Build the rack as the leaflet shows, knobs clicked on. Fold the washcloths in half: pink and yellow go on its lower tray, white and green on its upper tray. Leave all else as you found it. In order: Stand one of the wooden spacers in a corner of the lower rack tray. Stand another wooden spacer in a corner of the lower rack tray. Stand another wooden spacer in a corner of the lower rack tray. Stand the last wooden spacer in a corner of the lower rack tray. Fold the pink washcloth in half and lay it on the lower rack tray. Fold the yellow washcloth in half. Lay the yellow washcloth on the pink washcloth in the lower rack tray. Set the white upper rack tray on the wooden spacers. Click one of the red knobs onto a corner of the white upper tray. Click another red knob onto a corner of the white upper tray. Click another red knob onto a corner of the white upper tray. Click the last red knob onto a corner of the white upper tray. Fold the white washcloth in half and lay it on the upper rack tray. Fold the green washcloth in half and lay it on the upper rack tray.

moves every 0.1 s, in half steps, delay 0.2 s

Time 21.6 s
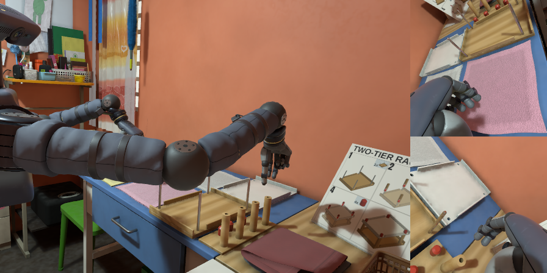C510 R550563464500600500546500589063t515506625i523585625m506584625r490540566l478539559e490536385 L428572540500600501405500531064t515489624i521408626m504412625r488411621l472409609e331553555

R506544509t500503500m500497500 L452514521501532502500t500503500i500503500m500502500
R506554507t500503500 L452514521501532502500t500501500i500505500m500504500r500504500l500504500
R503558503t500504500 L457514517500528500500i500505500
R501554502i500498500m500498500 L463512516500524500500t499500500i500505500m500502500l500502500
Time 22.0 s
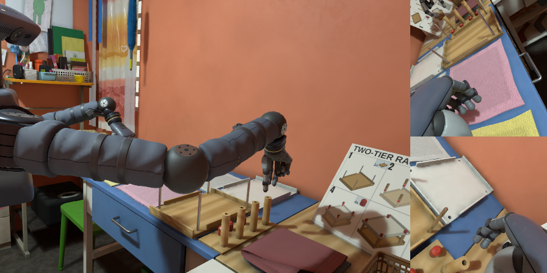C510 R552569466500600500546500589052t515511625i523579625m506578625r490540566l478539559e490539387 L417576544501600500415501553055t516484624i521411625m504417625r488417621l472415609e323554554

R500538500t500510499i500494500m500495499r500500498l501500499 L474506511501518502500i500505500
R500524500t500501500i501500500m500501500r500500501l501500500 L483504506501510502500t500495500i500502500m500501500
Ri500502500m500502500r500500501 Lt500499500i500502500
R499502498l500500501
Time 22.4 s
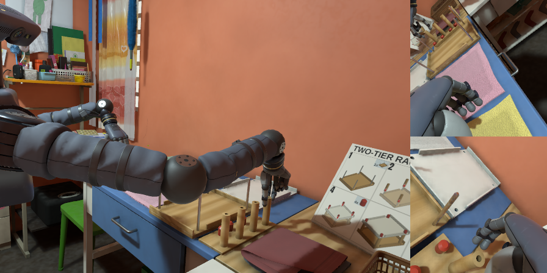C510 R552582467500600500546500589043t515517625i523575626m506575625r490540565l478539559e489544387 L408579548501600500429500570051t515486624i521419625m504420625r488420622l472418609e319554553

Ri500501500 L500500500t500502500
hold
R500500500
hold
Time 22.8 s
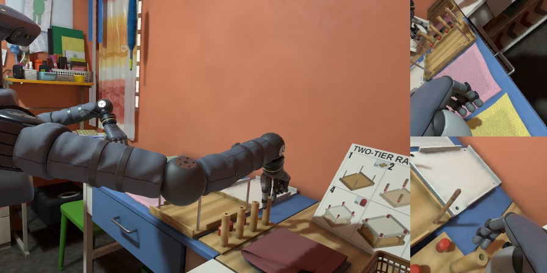C510 R552584467500600500546500589046t515516625i524577626m506577625r490540566l479539560e489544387 L407579549500600500430500571049t515485624i521421625m504421625r488420622l472418609e319554553

Rt500506500i500495500m500495500
hold
Rt500506500i500494500m500495500
Rt500506500i500494500m500495500
Rt500505500i500494500m500495500
Rt500506500i500494500m500495500
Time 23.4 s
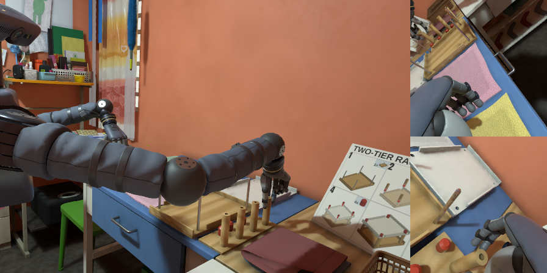C510 R552584467500600500546500589036t515522625i524572626m506573625r490540566l479539560e489544387 L407579549500600500430500571049t515485624i521421625m504421625r488420622l472418609e319554553

Rt500506499i500494500m500495500
Rt500506499i500494500m500495500
Rt500505500i500494500m500495500
Ri500494500m500495500
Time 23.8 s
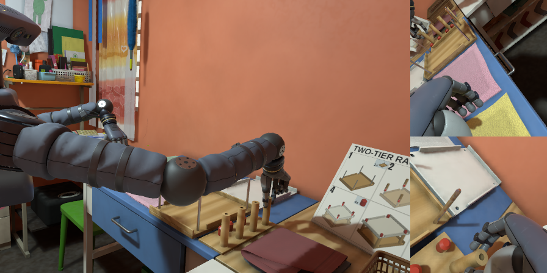C510 R552584467500600500546500589022t515528625i524565626m506566625r490540566l479539560e489544387 L407579549500600500430500571049t515485624i521421625m504421625r488420622l472418609e319554553

Rt499500500i500498500m500499500
Rt500506498i499497499m500498499r500500499l500500499
Rt501512496i499496498m500496498r500500497l500500497
Rt502515495i499494497m500494497l501500497
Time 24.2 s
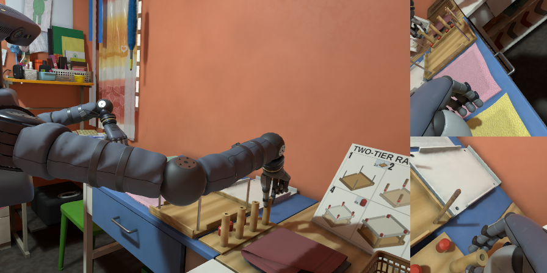C510 R552584467500600500546500589015t515530625i524560626m506562626r490540566l479539560e489544387 L407579549500600500430500571049t515485624i521421625m504421625r488420622l472418609e319554553

Rr500500497
Rt501514496i498492498m499492497r500500497l501501497
hold
Rr500500497
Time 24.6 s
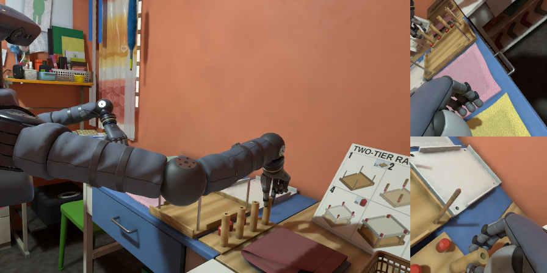C510 R552584467500600500546500589013t515533624i524560625m507562625r490540563l479539557e489544387 L407579549500600500430500571049t515485624i521421625m504421625r488420622l472418609e319554553

Rr500500497l500500498
hold
Ri499492497m500494497r500501497l500500498
hold
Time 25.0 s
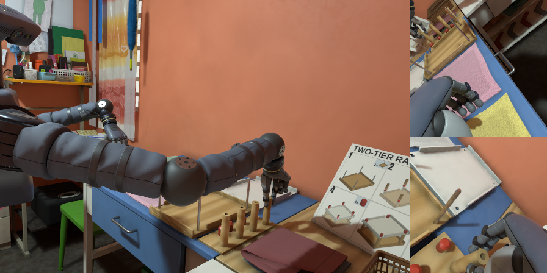C510 R552584467500600500546500589013t515533624i524559626m505561625r491540560l479540554e489544387 L407579549500600500430500571049t515485624i521421625m504421625r488420622l472418609e319554553

hold
R499486498m500494498r499501499l500501499
R499470498
R500444500
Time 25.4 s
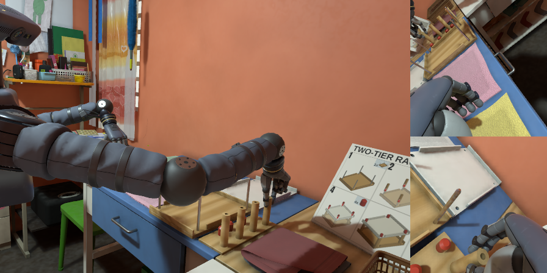C510 R552584467500600500546500589013t515533624i524559626m505561625r491541557l479540552e489544387 L407579549500600500430500571049t515485624i521421625m504421625r488420622l472418609e319554553

R500424500t502514496r500501499l500501500
R500414500e504454507
R498414501e505452513
R495414505
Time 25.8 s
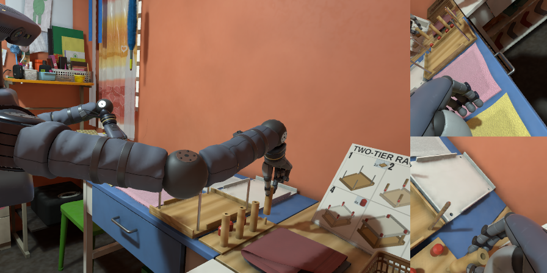C510 R552572467500600500546500589013t515533624i524559625m505562625r490542556l478541551e490540388 L407579549500600500430500571049t515485624i521421625m504421625r488420622l472418609e319554553

R491418515
R482430534
R472446551
R463470563
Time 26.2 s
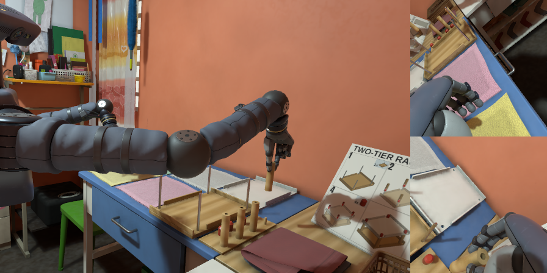C510 R551554468500600500546500589012t515533624i524559625m506562625r490542556l478542551e490530392 L407579549500600501430500571049t515485624i521421625m504421625r488420622l472418609e319554553

R458490569
R464510559
R473522546
R486526524
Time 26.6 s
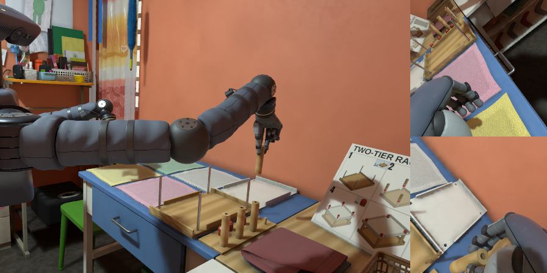C510 R544546481500600500546500589012t515533624i524559625m505562625r490542556l478542551e490527400 L407579549500600500430500571049t515485624i521421625m504421625r488420622l472418609e319554553

R496520507
R499512498
hold
hold
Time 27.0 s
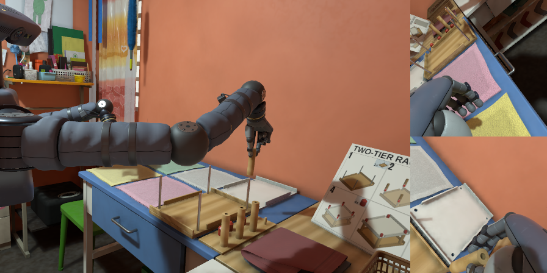C510 R540551487500600500546500589012t515533624i524559625m505562625r490542556l478542551e490529403 L407579549500600500430500571049t515485624i521421625m504421625r488420622l472418609e319554553

hold
R500502500
R498506499501500496500
R496508499503500495500
R498510501
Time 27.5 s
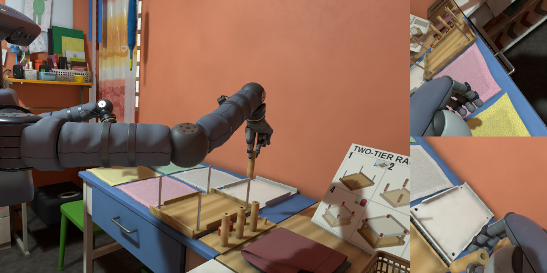C510 R540552487500600500546500589012t515533624i524559625m505562625r490542556l478542551e490530402 L407579549500600500430500571049t515485624i521421625m504421625r488420622l472418609e319554553

R500510500
R500512500
R500510500
R500510500
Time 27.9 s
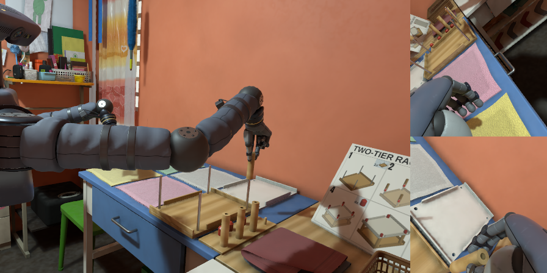C510 R540554487502600501546498589012t515533624i524559625m505562625r490542556l478542551e490531401 L407579549500600500430500571049t515485624i521421625m504421625r488420622l472418609e319554553

R499510498e500498494 Le500500500
R499512498
R500510500
R499510502
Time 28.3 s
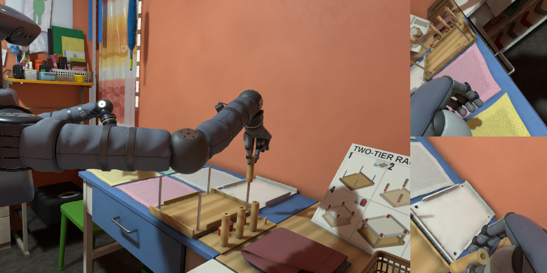C510 R540557487502600501546498589012t515533624i524559625m505562625r490542556l478542551e490532400 L407579549500600500430500571049t515485624i521421625m504421625r488420622l472418609e319554553

R500508500
hold
hold
hold
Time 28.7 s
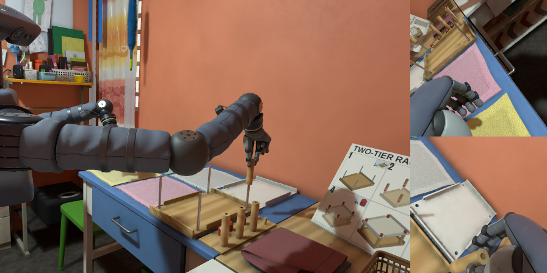C510 R540559487502600501546498589012t515533624i524559625m505562625r490542556l478542551e490533399 L407579549500600500430500571049t515485624i521421625m504421625r488420622l472418609e319554553

R498514501t503514495i498492497r500501500
R500530500
R500546500
R500556500
R500564500
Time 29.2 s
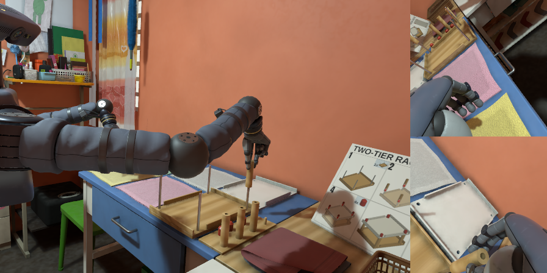C510 R540561487502600501546498589012t515533624i524559625m505562625r490543556l478542551e490535399 L407579549500600500430500571049t515485624i521421625m504421625r488420622l472418609e319554553

R500562500
R500552500
R500540500
R500526500
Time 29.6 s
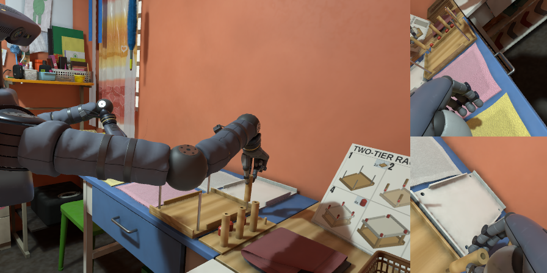C510 R540575487502600501546498589012t516533624i524559625m505561625r490543556l478542551e490541397 L407579549500600500430500571049t515485624i521421625m504421625r488420622l472418609e319554553

R500516500
hold
R500502500
hold
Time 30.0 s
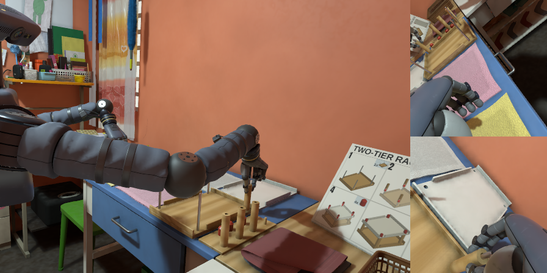C510 R540581487502600501546498589012t516533624i524559625m505561625r490543556l478542551e489544397 L407579549500600500430500571049t515485624i521421625m504421625r488420622l472418609e319554553

hold
Rt500507498i499496499m500497499
Rt500499500i500499500m500499500
Rt500499500i500502500m500502500
Rt500498500i500503500m500503500
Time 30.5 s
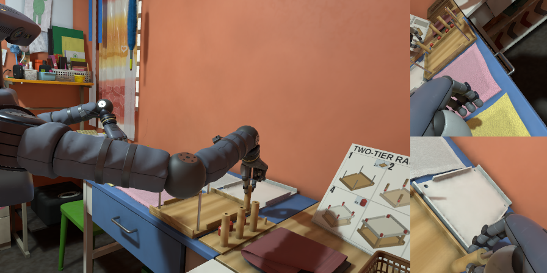C510 R540582487502600501546498589013t516532624i524559625m505561625r490543556l478542551e489544397 L407579549500600500430500571049t515485624i521421625m504421625r488420622l472418609e319554553

Rt500497500i500504500m500504500
Rt500492500i500510500m500508500r500499502l500499501
Rt500487500i500515500m500513500r500500504l500500503
Rr500499504l500499504
